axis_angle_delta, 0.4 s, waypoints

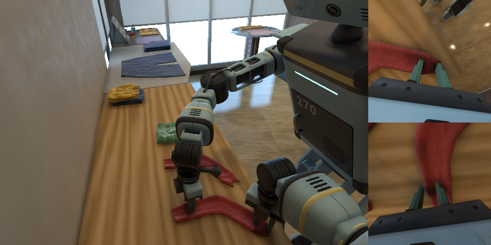R 544 38 817, 0 -1 -100, -8 100 -1, 30. L 354 167 818, 1 0 -100, -61 79 0, 32. Base. Camera 652 506 1445, -18 -82 -55, -97 24 -4

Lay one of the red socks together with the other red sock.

right position: 0.0 0.0 -0.6
left position: 0.0 0.0 -0.5; rotation: 0.06 -0.19 -0.98 0.7
